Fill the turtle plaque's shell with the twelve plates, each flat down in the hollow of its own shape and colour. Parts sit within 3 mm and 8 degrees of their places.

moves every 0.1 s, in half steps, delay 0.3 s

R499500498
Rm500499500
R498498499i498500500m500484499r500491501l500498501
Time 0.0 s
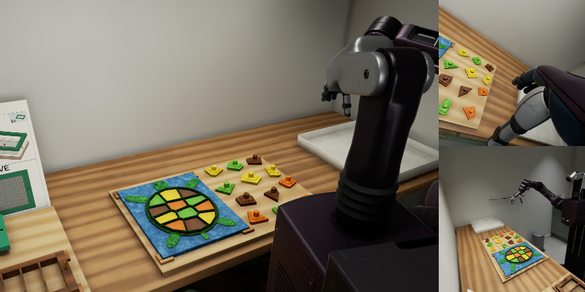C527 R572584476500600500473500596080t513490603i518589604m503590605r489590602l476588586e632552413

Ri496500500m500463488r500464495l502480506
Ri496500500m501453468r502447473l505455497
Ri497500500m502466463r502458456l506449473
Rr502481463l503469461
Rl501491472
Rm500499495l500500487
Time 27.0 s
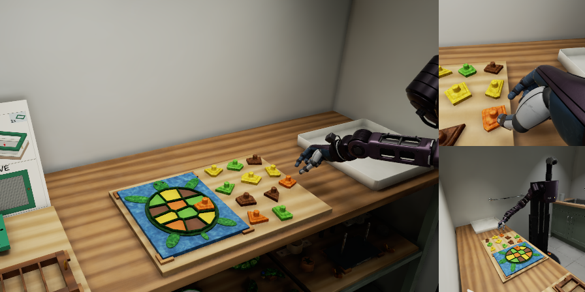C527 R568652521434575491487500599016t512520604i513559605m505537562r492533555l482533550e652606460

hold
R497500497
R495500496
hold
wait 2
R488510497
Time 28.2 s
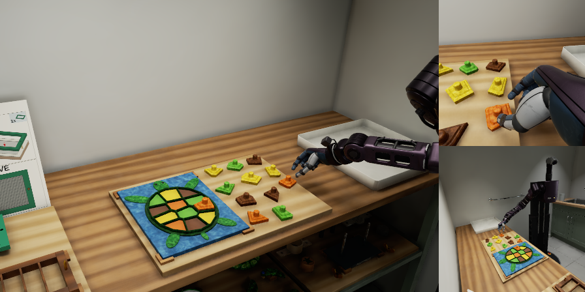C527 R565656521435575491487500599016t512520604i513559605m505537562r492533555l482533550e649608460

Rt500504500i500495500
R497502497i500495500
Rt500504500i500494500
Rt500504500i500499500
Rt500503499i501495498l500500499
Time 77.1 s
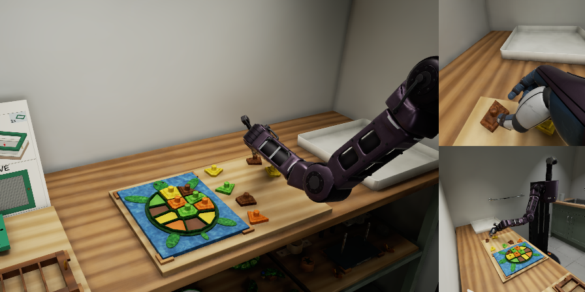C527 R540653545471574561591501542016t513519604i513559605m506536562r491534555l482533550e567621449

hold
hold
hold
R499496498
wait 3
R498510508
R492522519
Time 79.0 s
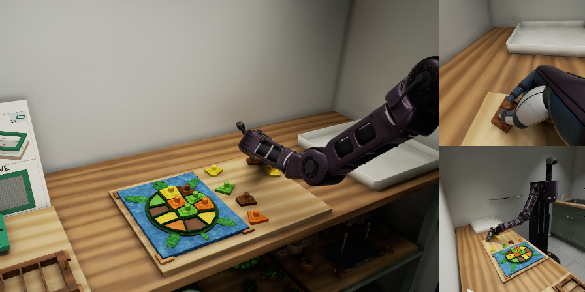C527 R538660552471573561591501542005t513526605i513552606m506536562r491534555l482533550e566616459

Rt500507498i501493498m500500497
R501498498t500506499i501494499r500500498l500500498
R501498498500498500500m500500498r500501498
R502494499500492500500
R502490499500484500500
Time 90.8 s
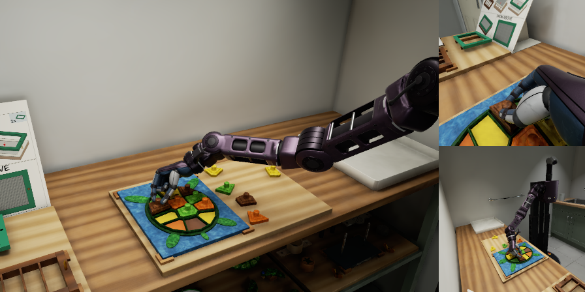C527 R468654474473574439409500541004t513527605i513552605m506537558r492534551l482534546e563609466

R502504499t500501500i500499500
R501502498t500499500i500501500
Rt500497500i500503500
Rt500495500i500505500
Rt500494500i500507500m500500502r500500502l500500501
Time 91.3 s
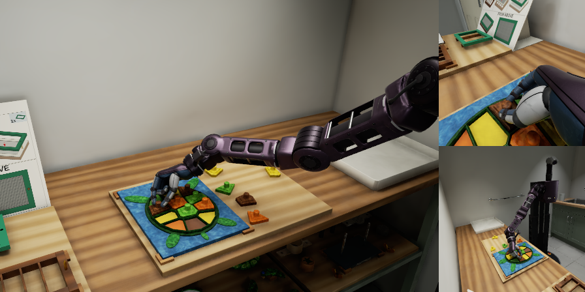C527 R469656474473574438408500540006t513526605i513552606m506537558r492534551l482534546e561608465

Ri500505500m500499503l500499502
Rl501499502
Rm499500503r500500502l501499502
R503498497
Rl500500502
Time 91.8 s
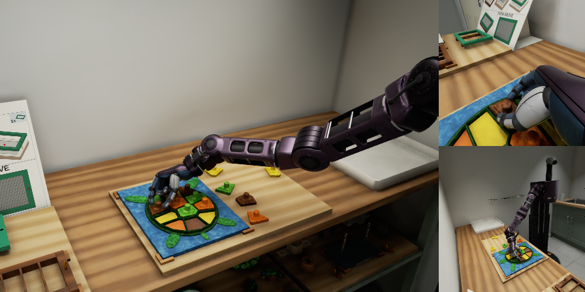C527 R468656474473574438408500540015t513520605i513559605m506536561r492534553l482533548e561608465

R503498497r500499501
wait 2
R506484500500498500500
R516472503500494500500
R542468506499488502500
R571470506498480501500
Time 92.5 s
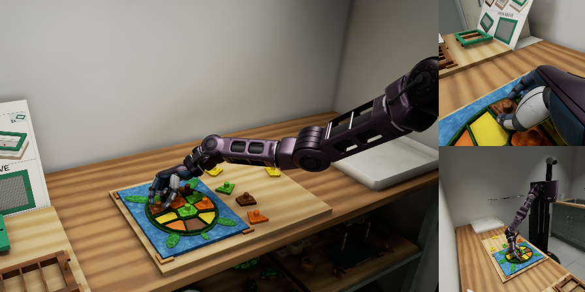C527 R469656474473574438408500540016t513519605i513560605m505537562r492533555l482533550e561609465

R593478509498472501500
R605486510498468501500
R609492511496466499500
R609498511496466499500
R611500512496466501500e564484536
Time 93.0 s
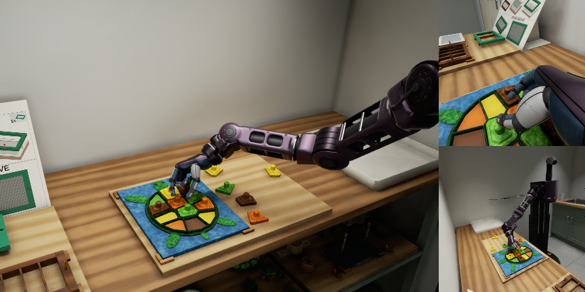C527 R486649476484573434403500524016t513519605i513560605m505537562r492533555l482533550e574611473

R609502511498466501500e564468546
R605506512498466499500e555460548
R595512509496468499500e542460540
R575516506496476499500e527468529
R551518505498484499500e512478516
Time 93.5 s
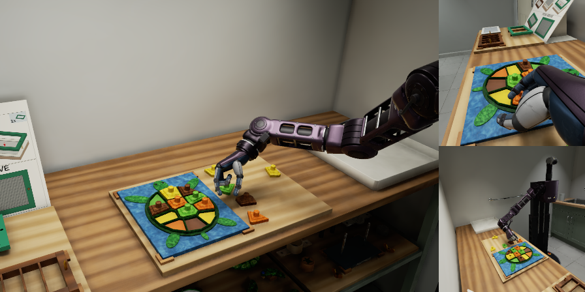C527 R515649479504572431400500493016t513519605i513560605m505537562r492533555l482533550e594609482

R525512501e502490507
R507504498500496500500
hold
hold
hold
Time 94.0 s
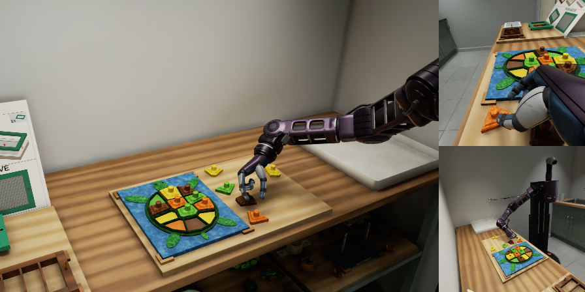C527 R530653481515571431403500478016t513519605i513560605m505537562r492533555l482533550e601602489

R501498498
R502504494
R503514484e501498502
R505522475e504498501
R506524473
R505524475t500506500i500495500
R504518480
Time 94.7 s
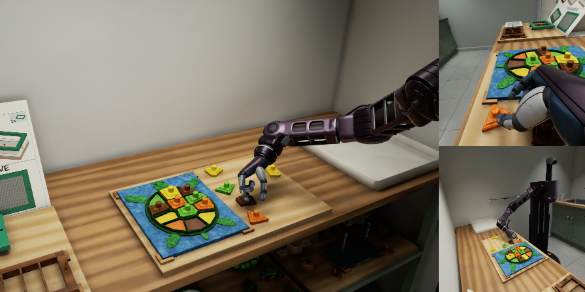C527 R531654480516571431403500477016t513519605i513560605m505537562r492533555l482533550e601602489

R504510487t500506500i500495500
Rt500505500i500495500
Rt500505500i500495500
Rt500505500i500494500
Rt500503499i500496499
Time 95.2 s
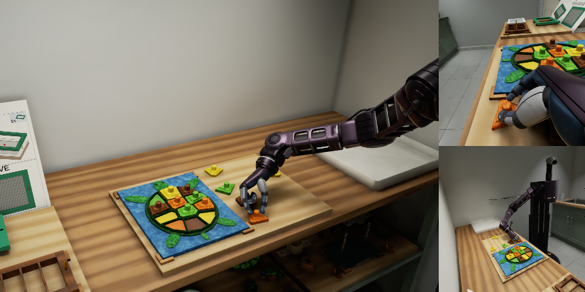C527 R532660474516571431403500477008t513525605i513555606m505537562r492533555l482533550e603604487

Rt500505498i501494498m500500498r500501498l500500498
Rm500500497r500500498
Ri500496498r500500497l500500498
R499500498m500500497r500500498l500500498
R499502498
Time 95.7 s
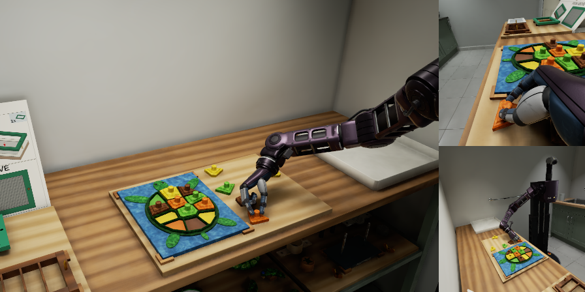C527 R532660474516571431403500477004t513527605i513552606m505537562r492534555l482533550e603604487

hold
R499500498r500501499l500501499
hold
hold
R501496498500508500500
R501492498500518500500
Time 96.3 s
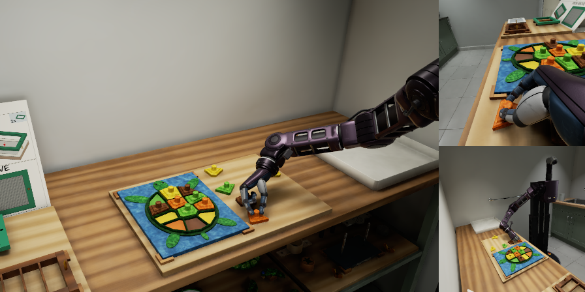C527 R532660474516571431403500477004t513528605i513552605m505537558r492534552l482534546e603604487

R502490499500526500500
R505492497500532500500
R505494497500536500500
R505496497500538500500
R505498497500538500500
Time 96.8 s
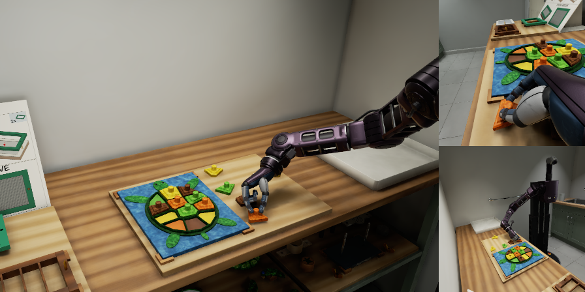C527 R532658474506571430400500491004t513528605i513552605m505537558r492535551l482534546e608604487

R503498497500538500500e543492494
R503500497500538500500
R503502497500538500500
R503502497500540500500
R504500495500538500500e515464521
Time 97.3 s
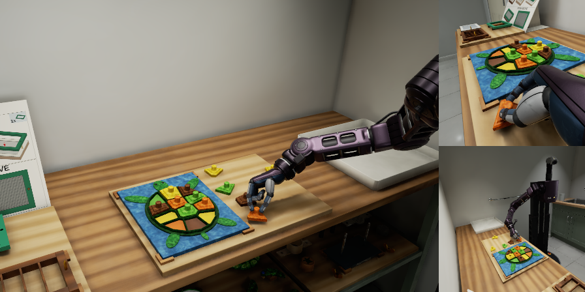C527 R532658474481571432404500526004t513528605i513552605m505537558r492535551l482534546e622603484

R504498495500532500500e518490501
R502498494499526502500
R500498494499526502500
R500500494500530500500
R502502494501534498500
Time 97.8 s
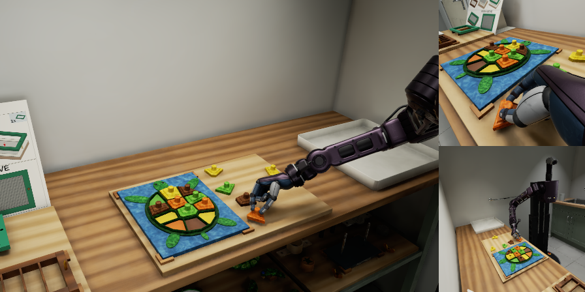C527 R533658474461571442417500556004t513528605i513552605m505537558r492535551l482534546e629598486

R501506496501534498500e508560402
R501508496502530501500
R499508496502524501500
R501508496501516498500t500504499i500497500
R501506498501508498500t500502500i500499500
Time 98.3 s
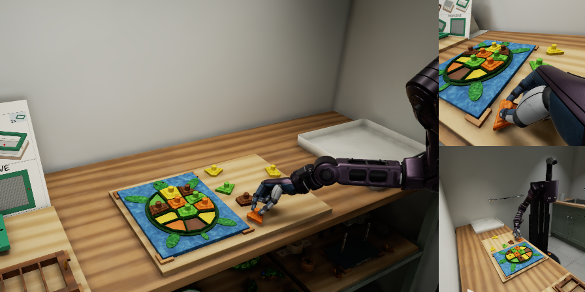C527 R533658474445571455437500578004t513528605i513552605m505537558r492535551l482534546e636617460

R499502498t500499500i500501500
Rt500497500i500503500
R499500498500500500500t500497500
Ri500502500
Rt500498500m500500502r500500502l500500501
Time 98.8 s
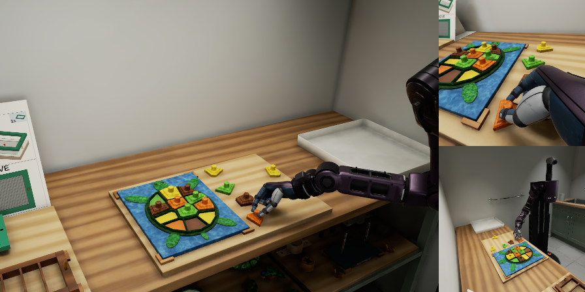C527 R533660474441571461445500584006t513527605i513553605m505537558r492535551l482534546e635623449

Rr500499502l500499502
R499498498t500496500i500503500r500499503l501499502
R500488500500494500500t500496500m500500502l501499503
R499478502500488500500r500500502l500500501
R501476502500478500500l500500501
R503480505500468500500m500500501
R502484507500464500500
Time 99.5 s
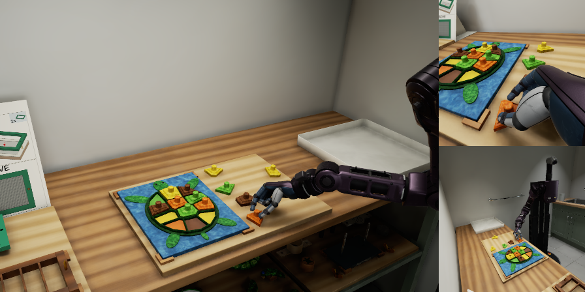C527 R533659474442571460444500583013t512521605i513557605m505537560r492534554l482533549e635622450

R500486506500464500500
R498490508500464500500m500500501e462394620
R497496510501468498500e470452560
R497498510501468498500e479508506
R497494503499464502500
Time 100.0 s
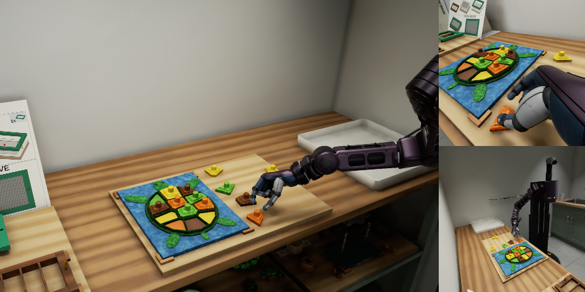C527 R534654475455571446423500564015t512520605i513558605m505537562r492534555l482533550e636605476

R494494505499462502500
R492496506499462502500
R489498507500462500500
R489498507500464500500
R490500505500464500500
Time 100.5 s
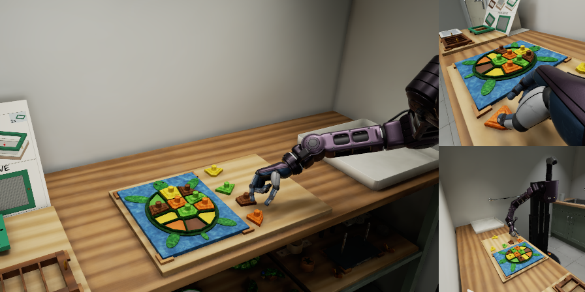C527 R534653478475571434407500536015t512520605i513558605m505537563r492534555l482533550e628602483

R488500505500464500500
R488500505501464498500
R488498505501464498500
R489498503502470501500
R489498501502476501500e451484511
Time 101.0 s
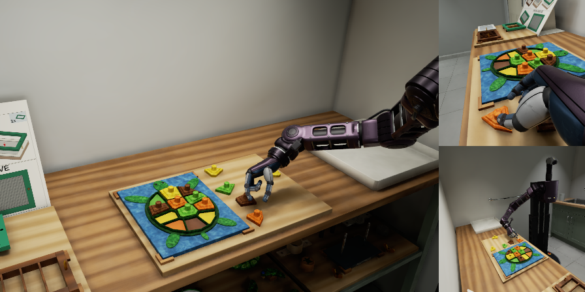C527 R532653480498571429400499502015t512520605i513558605m505537563r492534555l482533550e614603487

R494498498500484500500e468482509
hold
hold
R503510488
R506522481
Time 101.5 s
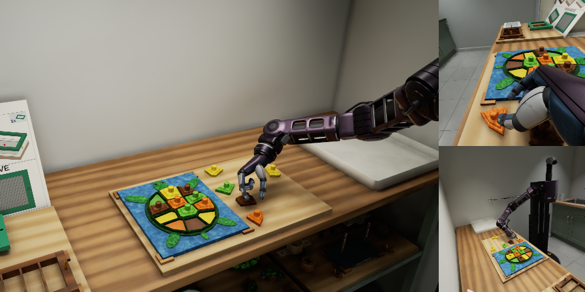C527 R530653481516571431403499477015t512520605i513558605m505537563r492534555l482533550e601600490

R507526475
R508524473t500506500i499495500
R507520477
R505514483t500506500i500494500
R501506490t500505500i501494500
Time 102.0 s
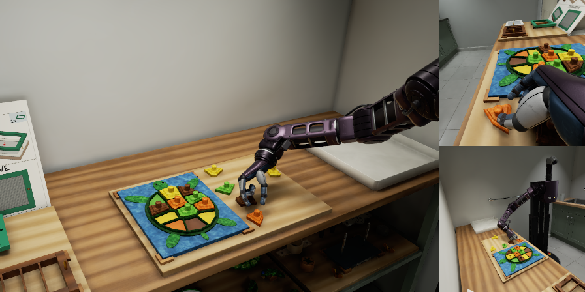C527 R531657478516571431403500477015t512520605i513558605m505537563r492534555l482533550e602602488

R499502496t500505500i501494500
Rt500502499i500497499
Rt501505498i501495498m500500498r500500499l500500499
Rm500500497r500500498l500500498
Rt500507498i501494498r500500497
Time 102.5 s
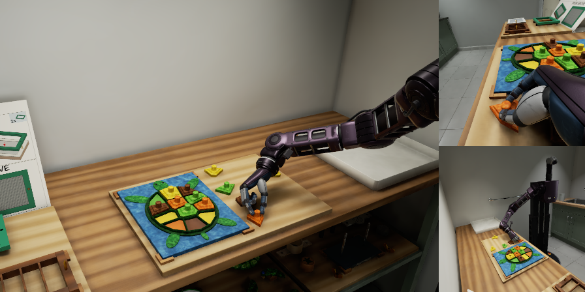C527 R532660475516571431403500477005t513527605i513551606m505537563r492534555l482533550e603604487

R499496498m500500497l500500498
R497486497501504498500
R495474496502506499500t501506499r499501499l500501499
R489466495502514501500
R481464492500522500500
R474466488500530500500
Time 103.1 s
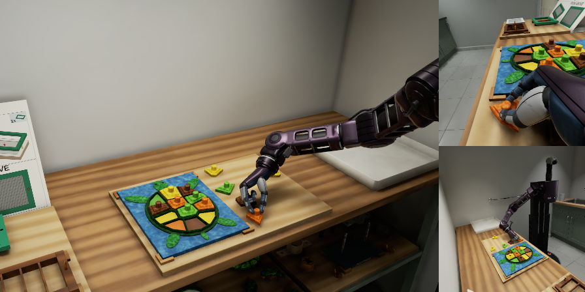C527 R532658475515571431402500479004t512527604i513551605m505537558r492534552l482533547e603604487

R469470487500534500500
R467476486500536500500
R465482485500538500500e515486506
R465488483500540500500e509480513
R465490483500538500500e499474518
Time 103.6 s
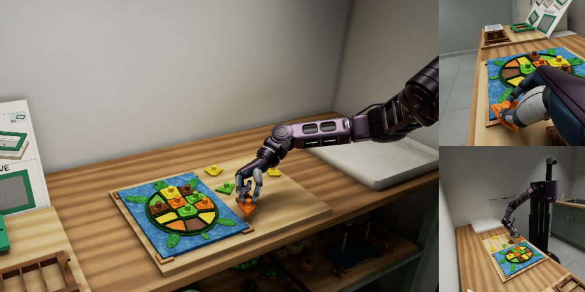C527 R525650473498571430400501503004t513527605i513551605m505537558r491535552l482534547e610601489

R467492486499536502500e490470520
R469496485499534502500e492492506
R468496482499534502500e504544472
R466496482499538502500e511590434
R463498483500540500500
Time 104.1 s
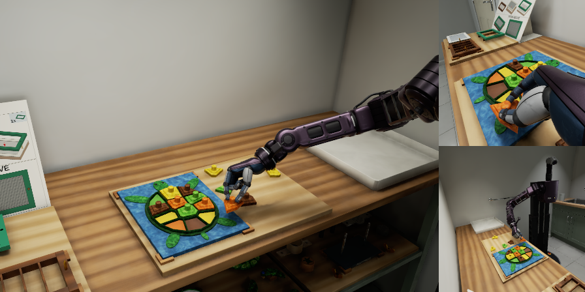C527 R515647469474571435407500537004t513527605i513551605m505537558r491535552l482534547e611594493

R463500485501540498500
R463500485501540498500
R463500483502540501500
R463502483502540501500
R465502483502538501500
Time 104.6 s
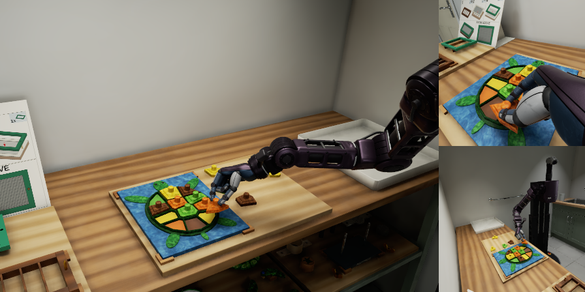C527 R505646466453571447425501566004t513527605i513551605m505537558r491535552l482534547e611614477

R463504483500538500500
R463506483501538498500e448526416
R464506481502538499500e448514437
R463508483502538499500e451506454
R465510483502538501500e449500460
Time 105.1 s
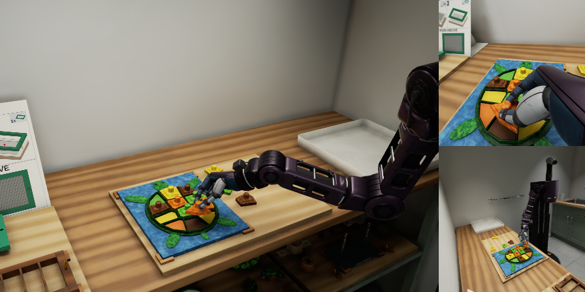C527 R494647462437570467454501589004t513527605i513551605m505537558r491535552l482534547e600630450

R467514484500536500500e451498462
R473518486500530500500e457494475
R481520488502520501500e469494491
R489514495502512501500e482496499
hold
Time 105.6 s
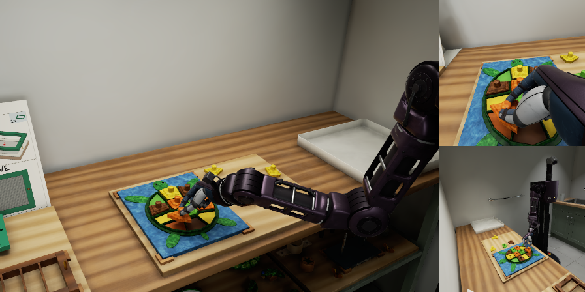C527 R484650459430571490486501599004t513527605i513551605m505537558r491535552l482534547e587631437

R501500498
hold
hold
R502500499500496500500
R504502501500490500500e510498528
R504508501500490500500e509496534
